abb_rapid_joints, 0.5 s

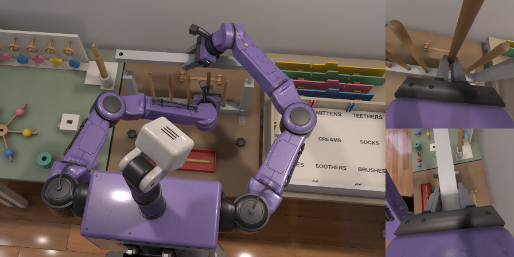R joints 95 30 86 73 108 76 -78, 599 -24 376, -1 67 -74, 100 2 0, 39. L joints 84 -7 63 74 7 82 86, 595 -103 188, 82 1 -58, 1 -100 0, 12. Torso joints 810. Base. Camera -187 -130 1648, 39 4 -92, 10 -100 -1
T_ROB_R: MoveAbsJ [95.5,30.1,85.9,72.6,107.7,75.6,-78.3], vmax, fine, tool0;
T_ROB_R: g_MoveTo 39.1;
T_ROB_L: MoveAbsJ [83.6,-6.6,63.1,73.8,7.4,81.7,85.6], vmax, fine, tool0;
T_ROB_L: g_MoveTo 12.4;
Set_torso [809.7];
Set_base [0.0,0.0,0.0];

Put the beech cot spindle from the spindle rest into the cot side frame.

T_ROB_R: MoveAbsJ [95.5,30.2,85.9,72.7,107.8,75.6,-78.2], vmax, fine, tool0;
T_ROB_R: g_MoveTo 20.1;
T_ROB_L: MoveAbsJ [83.3,-6.5,63.0,73.2,7.3,81.1,85.6], vmax, fine, tool0;
T_ROB_L: g_MoveTo 0.4;
